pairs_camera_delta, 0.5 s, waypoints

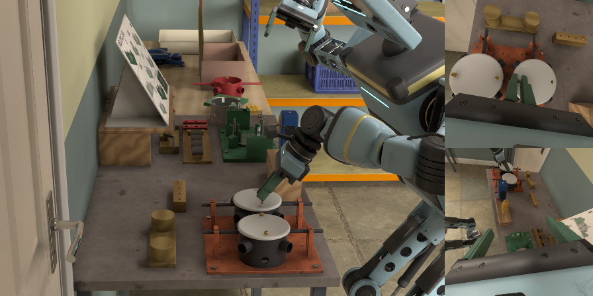R 182 -303 2039, -32 85 -42, -91 -40 -12, 110. L 92 102 1635, -59 74 33, 7 -36 93, 8. Camera 1630, 2 -93 -37

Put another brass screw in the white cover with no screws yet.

R: position x=+0 y=+0 z=+0 | L: position x=-6 y=+7 z=+3 rotation rx=+0.0 ry=+0.0 rz=+0.1 grip=-8
